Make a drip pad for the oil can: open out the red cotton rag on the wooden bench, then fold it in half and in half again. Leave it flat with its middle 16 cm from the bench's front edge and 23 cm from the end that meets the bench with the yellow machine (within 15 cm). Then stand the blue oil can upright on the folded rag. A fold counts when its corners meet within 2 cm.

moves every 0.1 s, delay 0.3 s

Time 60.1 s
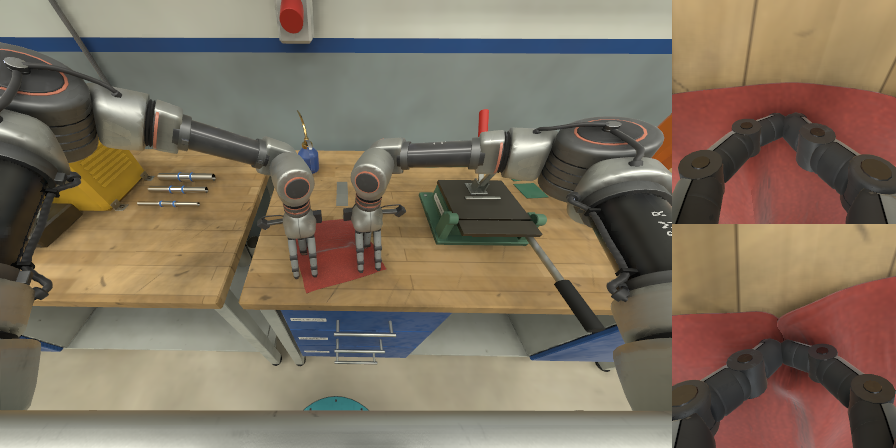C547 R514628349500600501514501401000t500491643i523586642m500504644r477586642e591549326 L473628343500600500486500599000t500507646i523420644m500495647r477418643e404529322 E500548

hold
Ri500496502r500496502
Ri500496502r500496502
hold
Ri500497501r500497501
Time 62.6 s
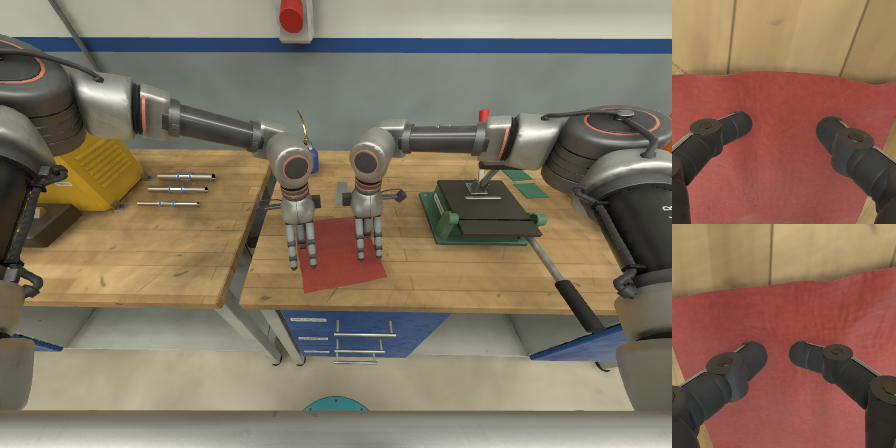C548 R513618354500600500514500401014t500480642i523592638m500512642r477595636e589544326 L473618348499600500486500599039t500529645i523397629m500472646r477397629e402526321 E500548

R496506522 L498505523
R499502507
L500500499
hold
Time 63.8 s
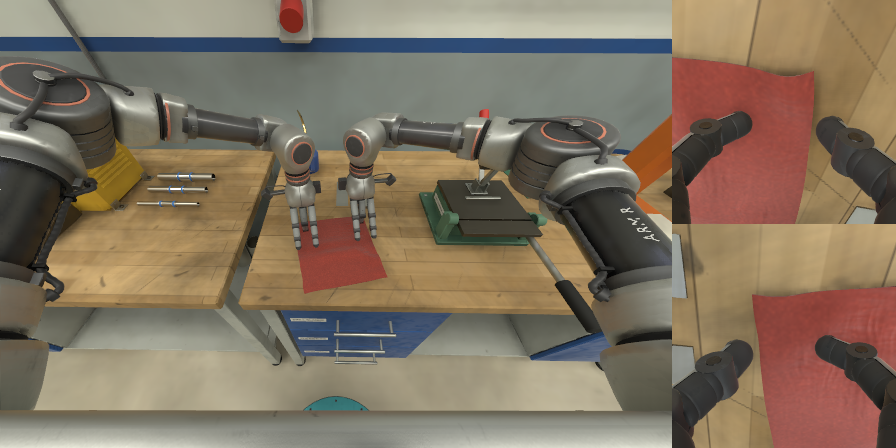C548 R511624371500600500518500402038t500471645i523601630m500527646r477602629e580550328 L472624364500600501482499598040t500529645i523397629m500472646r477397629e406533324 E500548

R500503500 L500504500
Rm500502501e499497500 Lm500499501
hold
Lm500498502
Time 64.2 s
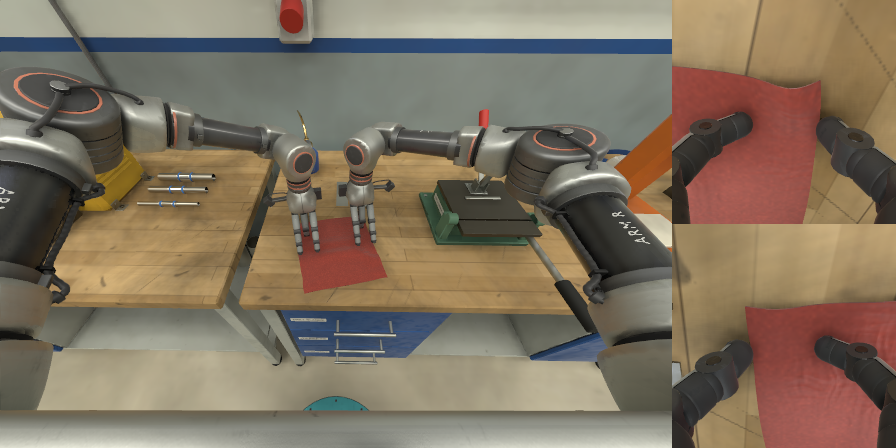C547 R511628372500600500519500402037t500471645i523601630m500526646r477602629e580553329 L472628364500600501481499598039t500529645i523397629m500473646r477397629e407536325 E500548

Rt500503500i500501499m500500501 Lt500498500m500500501
R500503501t500505500m500497501 Lt500495500m500503501
hold
Rt500505500m500496501 Lt500496500m500503501
Rt500505500m500496501 Lt500496500m500503501
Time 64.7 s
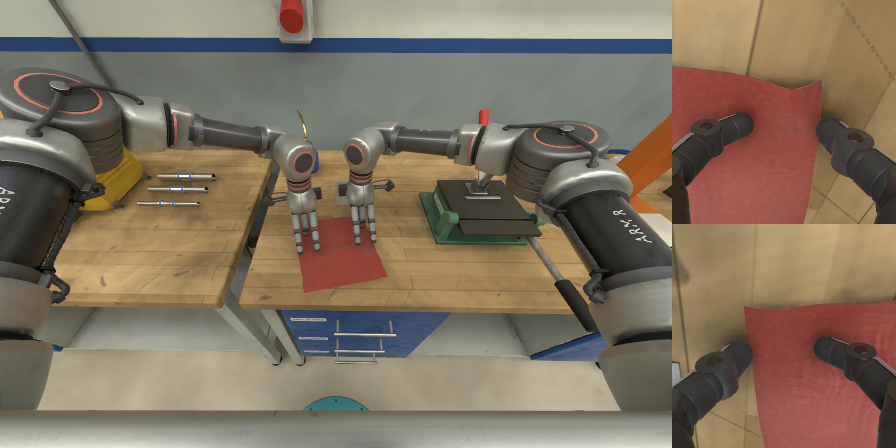C547 R511628372500600500519500402037t500471645i523601630m500526646r477602629e580552329 L472628364500600500481500598038t500529645i523397629m500474646r477397629e407536325 E500548

Rt500505500m500496501 Lt500496500m500503501
Rt500505500m500496501 Lt500496500m500503501
Rt500505500m500496501 Lt500496500m500503501
Rt500505500m500496501 Lt500496500m500503501
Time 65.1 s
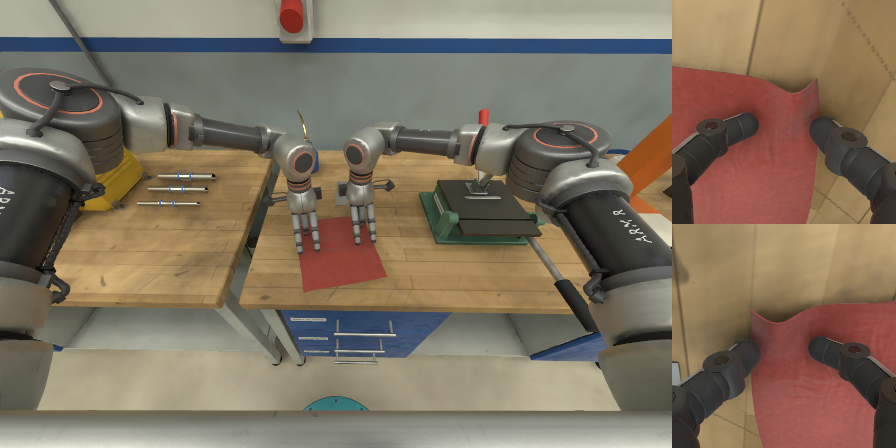C547 R511628372500600500519500402028t500477645i523601631m500522646r477602629e580552329 L472628364500600501481500598030t500525645i523397629m500477646r477397629e407536325 E500548

Rt500505500m500496500 Lt500496500m500503501
Rt500505500m500496500 Lt500496500m500503501
Rt500505500m500496501 Lt500496500m500503501
Rt500505500 Lt500496500m500503501
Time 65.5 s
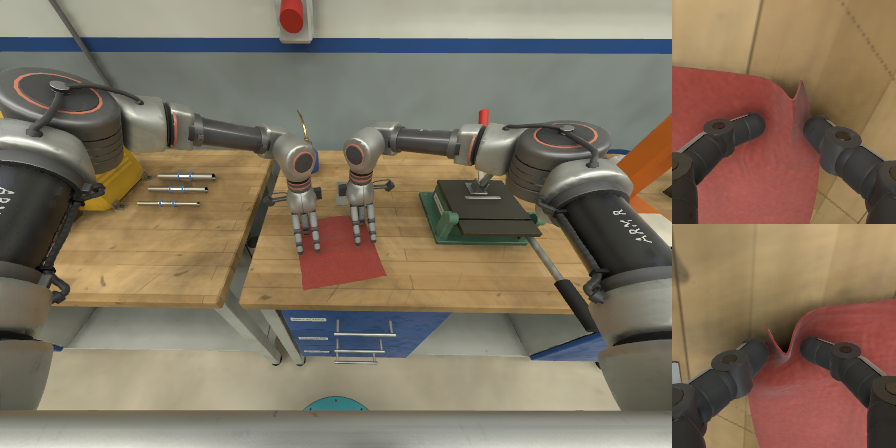C547 R511628372500600500519500402017t500482645i523601631m500517646r477602629e580552329 L472628364500600501481499598022t500521645i523397629m500481646r477397629e407536325 E500548

Rt500505500m500496501 Lt500496500m500503501
Rt500505500m500496501 Lt500496500m500503501
Rt500505500m500496500 Lt500496500m500503501
Rt500505500m500496500 Lt500496500m500503501
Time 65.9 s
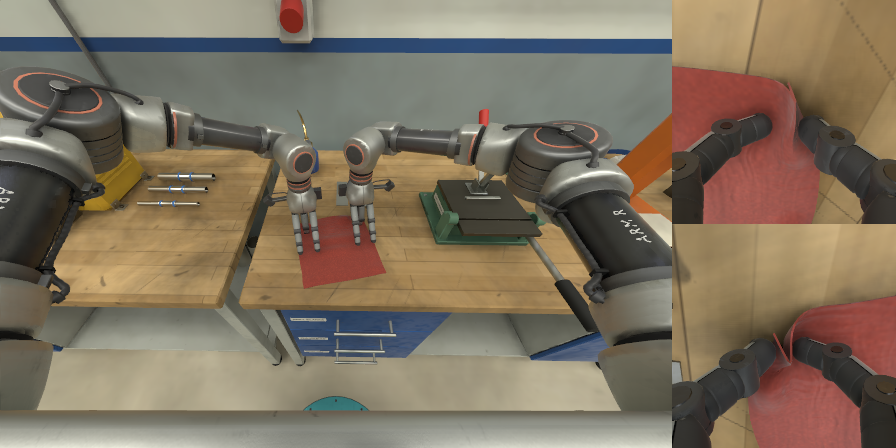C547 R511628372500600500519500402008t500486645i523601631m500512646r477602629e580552329 L472628364500600501481499598014t500517645i523397629m500486646r477397629e407535325 E500548

Rt500506500m500495500 Lt500496500m500503501
Rt500507499m500499500 Lt500496500m500503501
Rt500503499m500497499 Lt500496500m500503501
Rt500509496i500501499m500489495r500498502 Lt500495500m500503501
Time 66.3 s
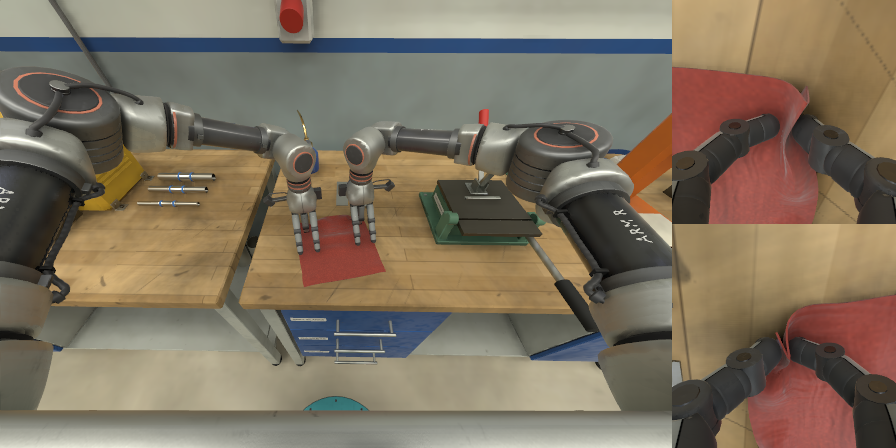C547 R511628372500600501519501402001t500490646i523600631m500509647r477602629e580551329 L472628364500600501481499598006t500514645i523397629m500490646r477397629e407535325 E500548

Rt500513494i500498502m500482492r500494505 Lm500499501
Rt500516492i500494505m500478489 Lt500498499m500501500
Ri500493506r500494505 Lt500493497i500502501m500508496r500502502
Ri500493506r500494505 Lt500489495i500506505m500516493r500505504
Ri500494504r500493505 Lt500486493i500506505m500520490r500506505
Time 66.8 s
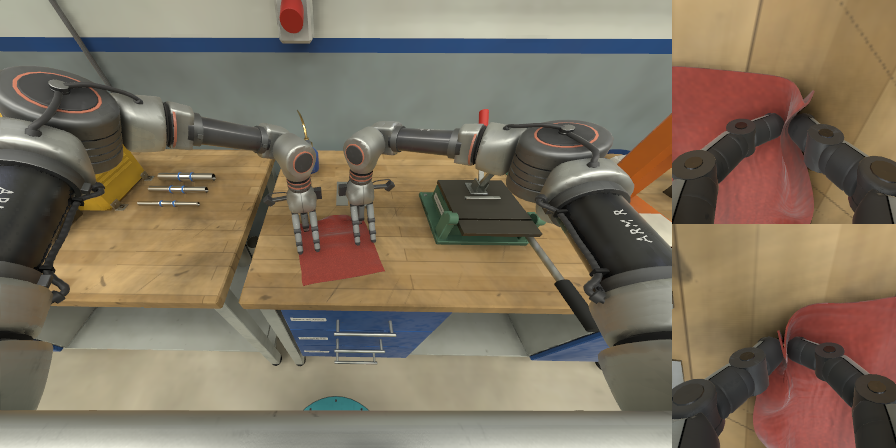C547 R511628372500600501519501402000t500491646i523600632m500509647r477601631e580551329 L472628364500600501481499598002t500512646i523397629m500492647r477397629e407535325 E500548

Ri500496503r500493505 Li500506505r500506505
Li500506505r500506505
Rr500494503 Lt500486494i500507505r500506505
Ri500501500 Li500507504r500507505
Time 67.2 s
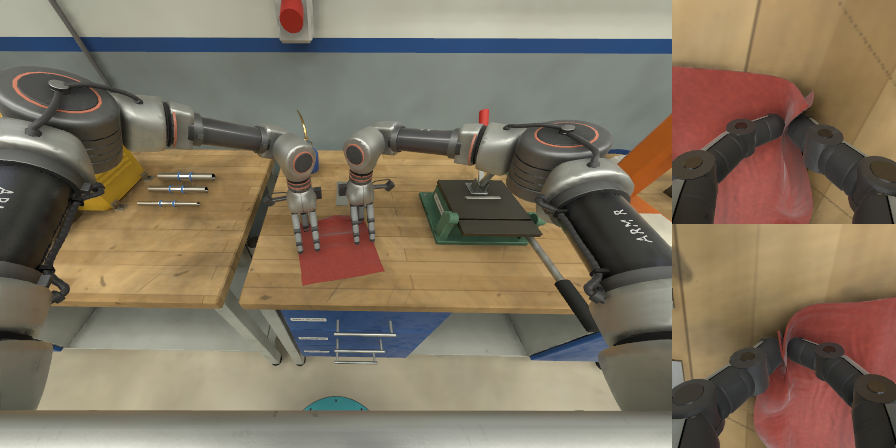C547 R511628372500600501519501402000t500491646i523591638m500509647r477594637e580551329 L472628364500600501481499598000t500511645i523402633m500493646r477401632e407535325 E500548

Rr500496502 Li500507504r500507504
Rr500494503 Li500507504r500507504
Ri500498501r500494503 Li500507504r500507504
Ri500496502 Li500507504r500507504
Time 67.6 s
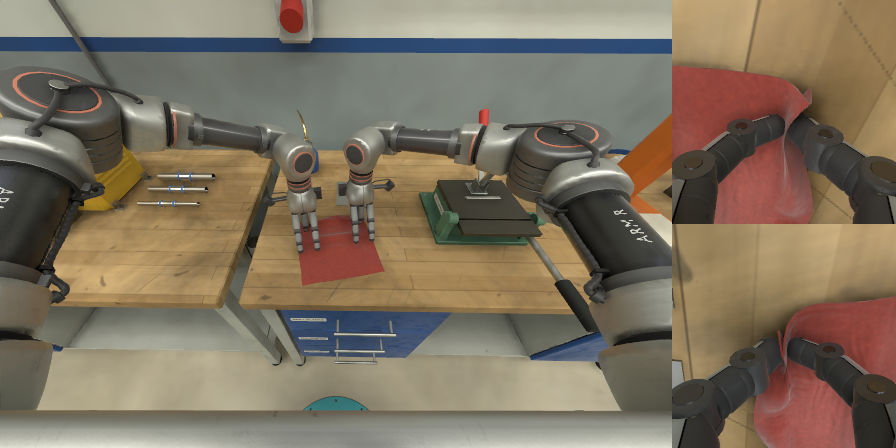C547 R511628372500600501519501402000t500491646i523589640m500509647r477586641e580551329 L472628364500600501481499598000t500511645i523409638m500493646r477408637e407535325 E500548

Rr500496502 Li500507504r500507504
Ri500496502
Ri500496502 Lr500504502
Ri500496502
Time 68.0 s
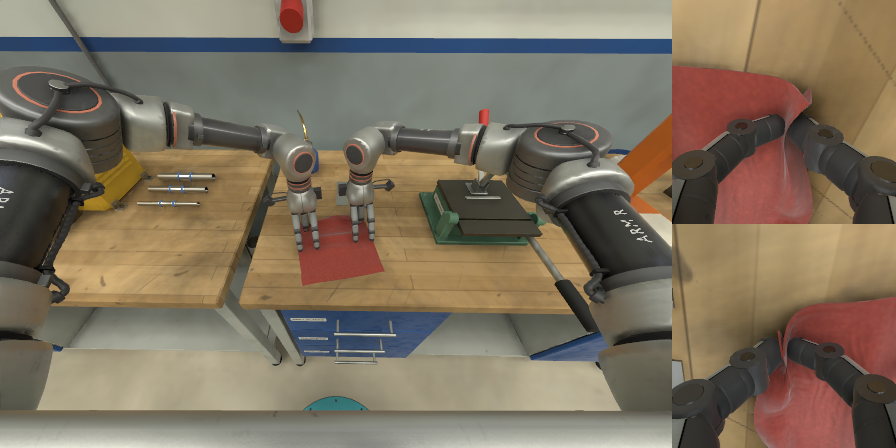C547 R511628372500600501519501402000t500491646i523587641m500509647r477580644e580551329 L472628364500600501481499598000t500511645i523417643m500493646r477416642e407535325 E500548

Ri500496502
hold
Ri500497501 Lr500501500
hold
hold
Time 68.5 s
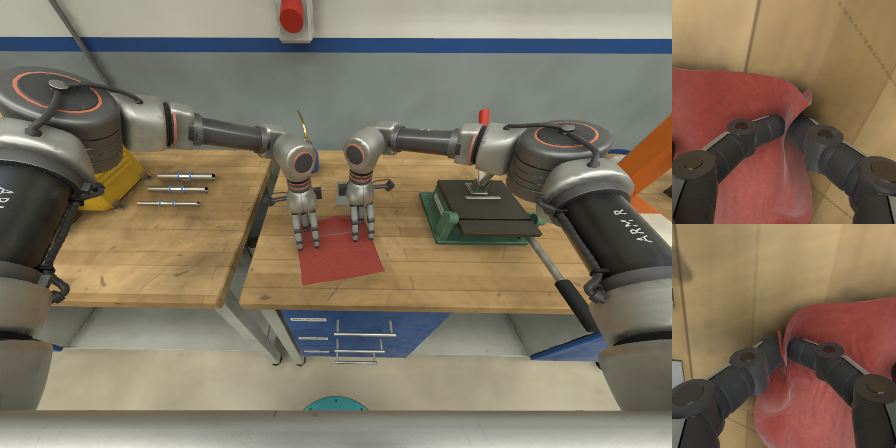C547 R511628372500600501519501402000t500491646i523580644m500509647r477578645e580551329 L472628364500600501481499598000t500511645i523422645m500493646r477422645e407535325 E500548

Ri500499500
R501503500 L499502500
R501494499 L500494499
R501483498 L500483498
R500469497m500479490 L500469497e497480494
R500460497 L500460497e498476493
R500457500500501500500 L500456500
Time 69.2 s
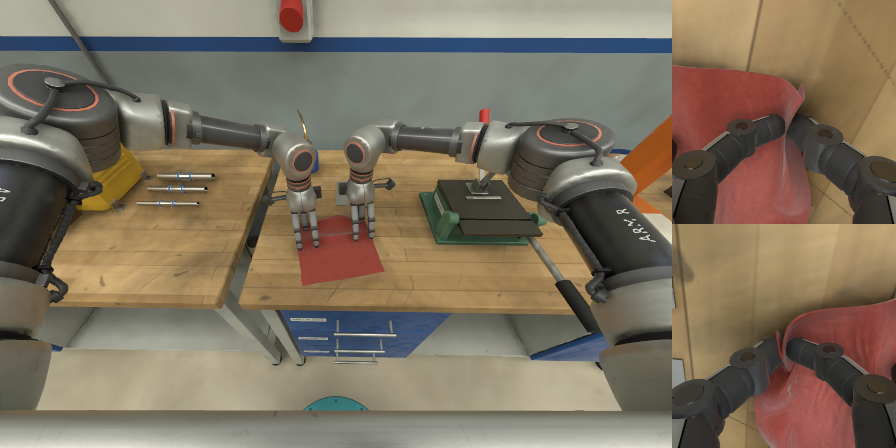C548 R511626371500600500519500402000t500491646i523577645m500509647r477578645e580551328 L472626364500600501481499598000t500511645i523422645m500493646r477423645e407535324 E500548

R499457504 L499457505499501500500
R498458508500501499500 L497458510
R498458510500502499500 L497458512500501500500
R498458510 L497459513500502500500
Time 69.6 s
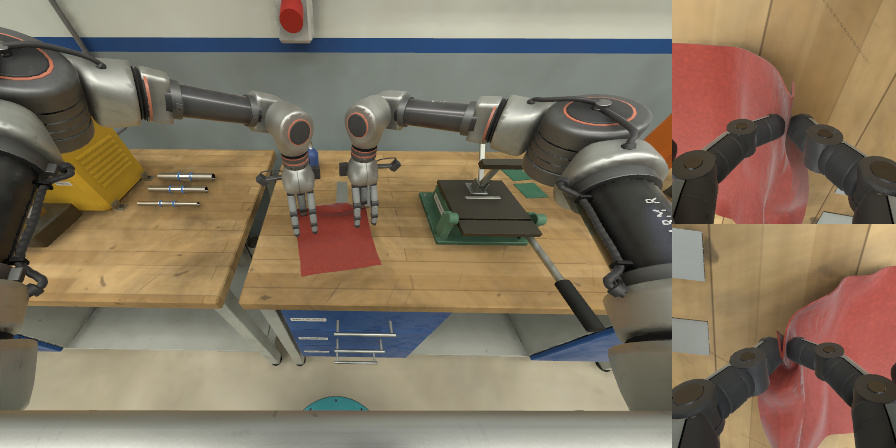C547 R511608371500600501518501402000t500491646i523577645m500509647r477578645e582542328 L472608364500600501482499598000t500511645i523422645m500493646r477423645e405525322 E500548

R498458511500501500500 L497458513
R498459512500502500500 L497459514500502500500
R498460513500502500500 L497460516
R497463512500502500500 L497464515500502501500
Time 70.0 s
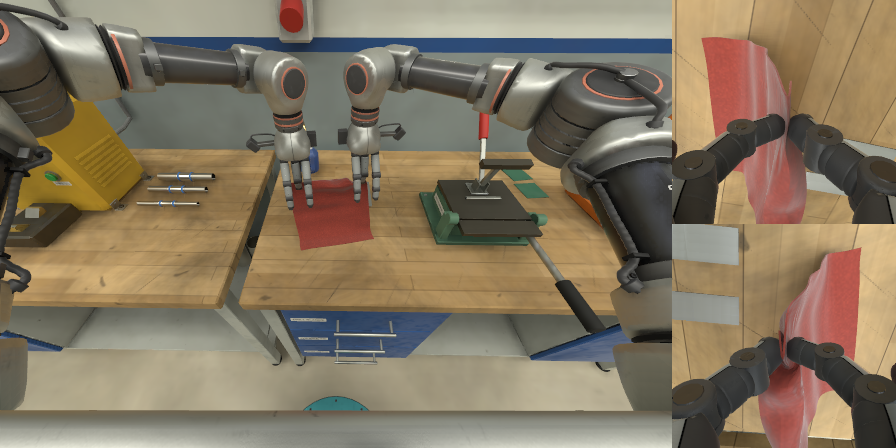C548 R510589375500600501516500401000t500491646i523577645m500509647r477578645e578534327 L471590369500600500484500599000t500511645i523422645m500493646r477423645e405519319 E500548

R498469511 L498469513e513489498
R499483506 L500482507500501500500
L500495503
L500501501
